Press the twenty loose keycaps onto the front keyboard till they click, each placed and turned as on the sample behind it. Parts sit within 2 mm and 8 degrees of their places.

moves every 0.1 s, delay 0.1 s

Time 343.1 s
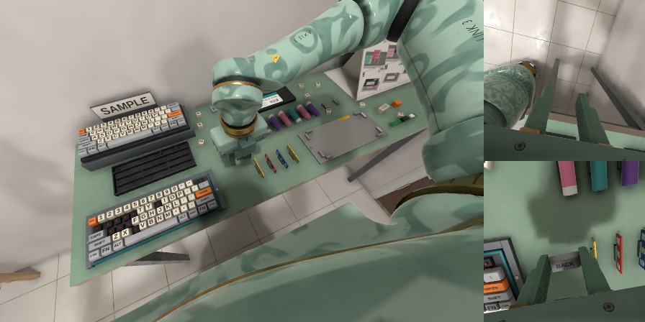C560 R493598305502600500590498545036e553526331 L373583241501600499461501592030e376550172 E476560

R450501477499504501500
R462504482499503501500
R474505488
R487504493
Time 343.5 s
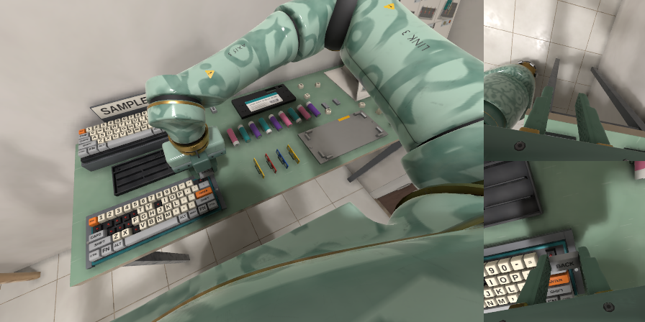C560 R476599298502600500591499541036e538528330 L373583241501600499461501592030e376550173 E476560

hold
hold
hold
R500503500
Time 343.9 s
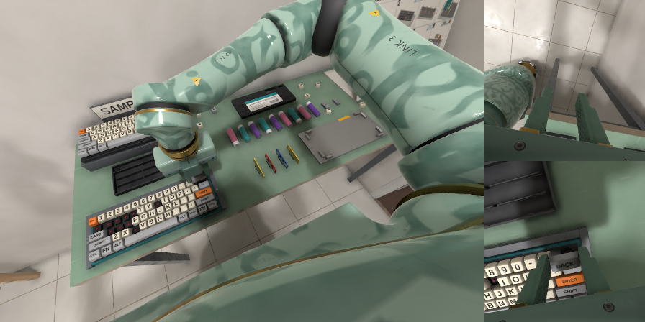C560 R472600297501600500591499540036e535529329 L373583241501600499461501592030e376550173 E476560

R500505500
R501505500
R501504500500501500510
R500502499500501500505
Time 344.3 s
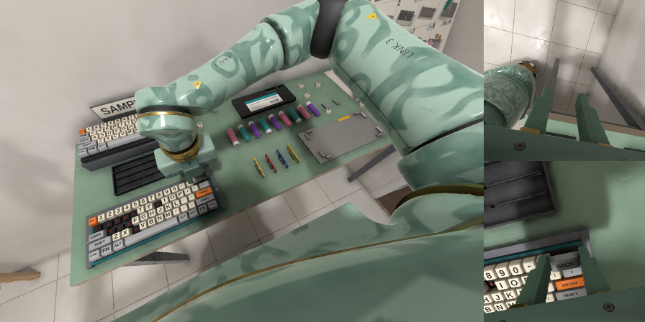C560 R472602297501600499592499540044e535530329 L373583241501600499461501592030e376550173 E476560

R500501499500500500500
hold
R501500499
R501496498
R502493496500500500460
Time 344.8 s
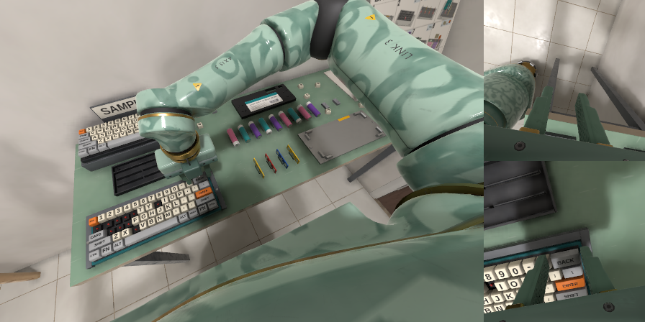C560 R472602296501600499592499540041e535530329 L373583241501600499461501592030e376550172 E476560

R501495497
R501500499
R500503500
R500505500
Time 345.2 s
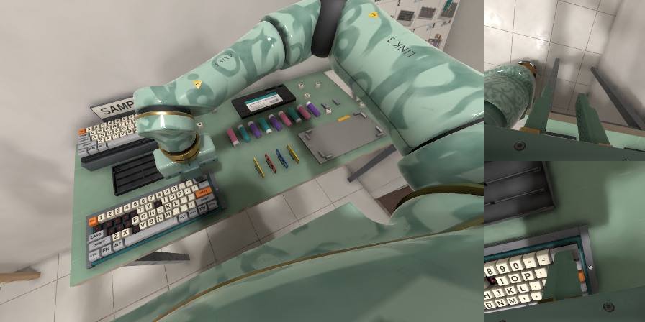C560 R473601296501600499592500540000e535530329 L373583241501600499461501592030e376550173 E476560

R501508499
R501510499
R501511499
hold
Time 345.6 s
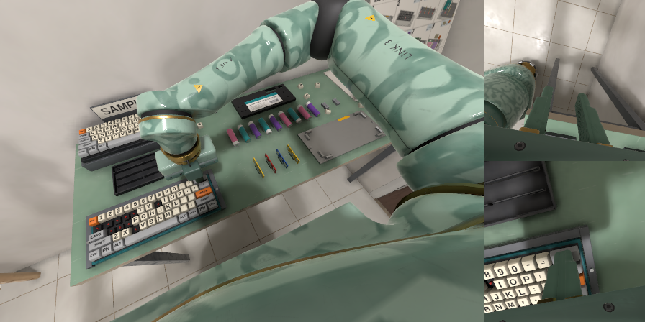C560 R472602296500600500592500540000e534531329 L373583241501600499461501592030e376550173 E476560

hold
R501503499
R503497500
R514491504
R528488510
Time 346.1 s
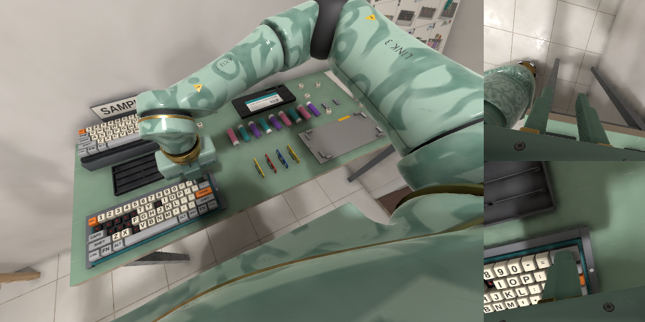C560 R474601296501600499592499540000e537530329 L374583241501600499461501592030e376550172 E476560

R545491517
R556496522
R562498524e568490501
R562499524
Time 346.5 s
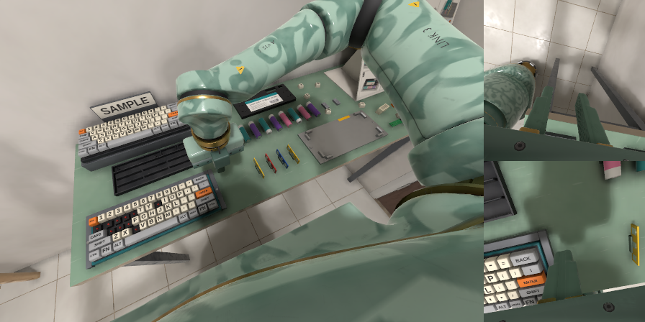C560 R490598302500600499592500540000e553527332 L373583241501600499461501592030e376550172 E476560

R563500524
R563500524
R563500524501500499500
R563499525
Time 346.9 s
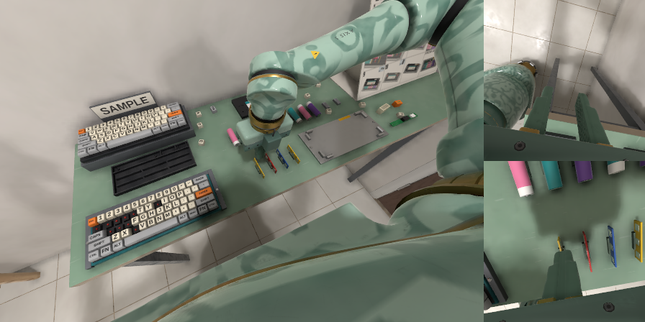C560 R515598311500600499592501540000e584525326 L373582241501600499461501592030e376550172 E476560

R563499524
R563500524
R564500524
R564500524
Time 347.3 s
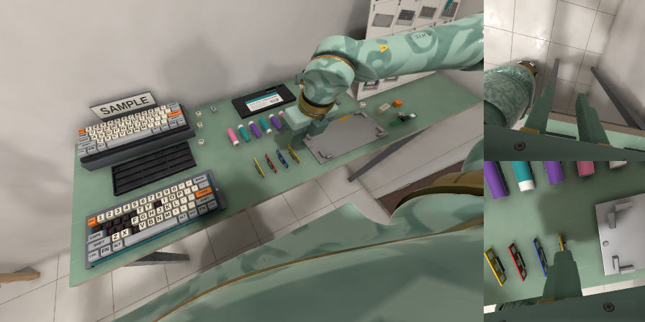C560 R544598322499600499592501540000e616530303 L373582241501600499461501592030e376550172 E476560

R564499524
R563500524
R563500524
R564500524e512515469
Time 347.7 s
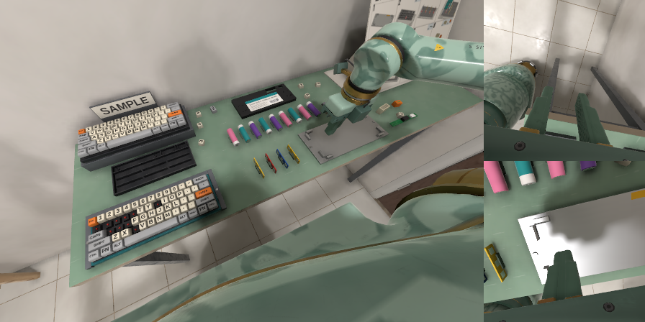C560 R569598331499600500592501540000e627537285 L373582241501600499461501592030e376550172 E476560

R564499523e509512476
R563499523e505508484
R563500524e503502491
R563499524500501499500e501501496
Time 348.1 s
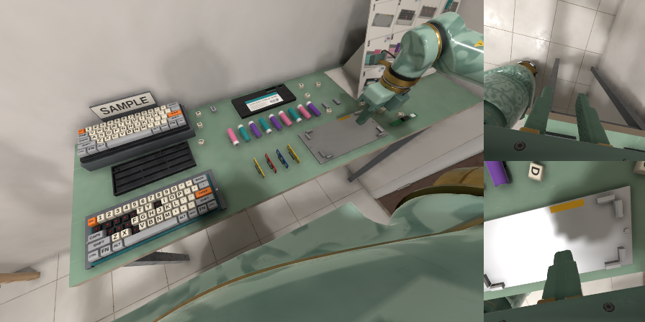C560 R595598341499600500592501540000e630540277 L373582241501600499461501592030e376550172 E476560

R563499523e499499503
R562499523500500499500e498496508
R558499522e496494513
R551499520
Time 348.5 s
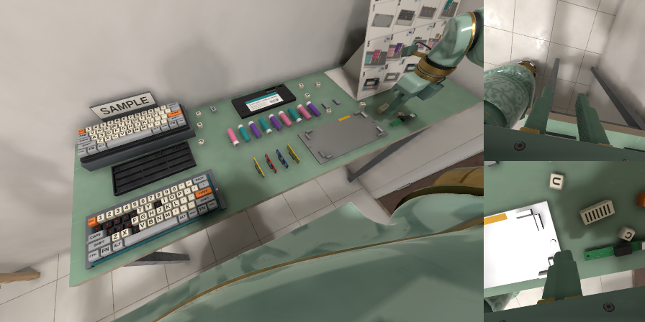C560 R621598350498600499592502540000e629539279 L373582241501600499461501592030e376550172 E476560

R539497516
R528496511
R515497506
hold
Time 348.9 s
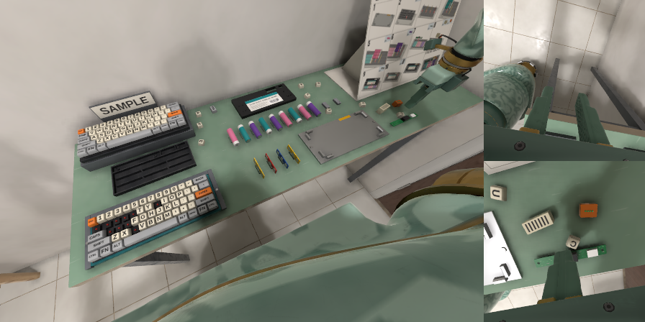C560 R634597355499600499592502540000e628537284 L374582241501600499461501592030e376550172 E476560

hold
R500499500
R500502500
R500517500
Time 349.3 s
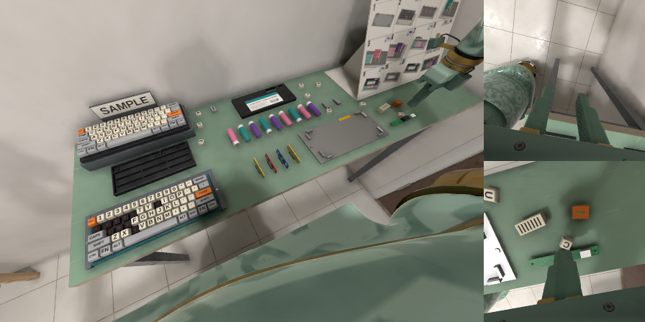C560 R636597356499600500592501540000e628537284 L374582241501600499461501592030e376550172 E476560

R501531500
R501526500
R500512500
R500503500
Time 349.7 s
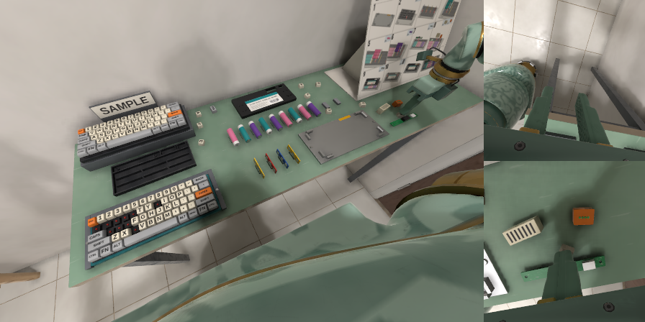C560 R636606356499600499592501540000e627537286 L374582241501600499461501592030e376550172 E476560

R500501501
R502501504
R503501507
R503501508
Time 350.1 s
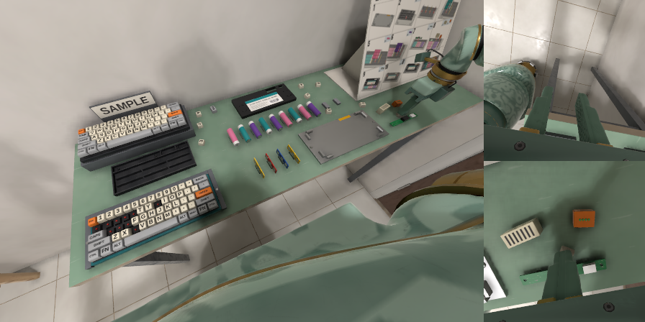C560 R636606357499600500592501539000e627537287 L374582241501600499461501592030e376550173 E476560

R503501508
R503501506
R502497503
R501480500
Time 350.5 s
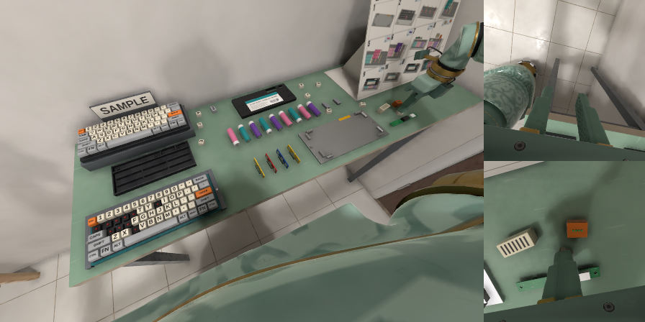C560 R637606359499600500592501539000e625536290 L374582241501600499461501592030e376550172 E476560

R500463499
R499469498
R499487499
hold
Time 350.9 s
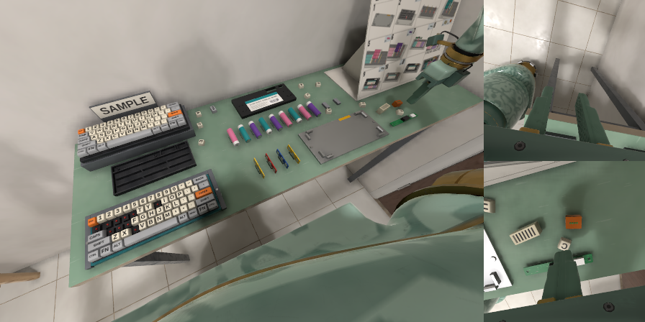C560 R637596359499600500592500540000e626535288 L374582241501600499461501592030e376550173 E476560

hold
R501503501500510500523
R501507502500521500500
R501513503500532500500
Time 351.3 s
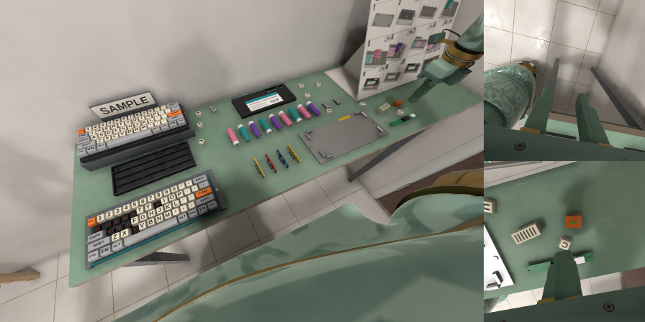C560 R637596360499600500594501535003e626535289 L374582241501600499461501592030e376550172 E476560

R502516503500538500500
R502515502500532500500
R501511501500521500500
R500506500500510500500
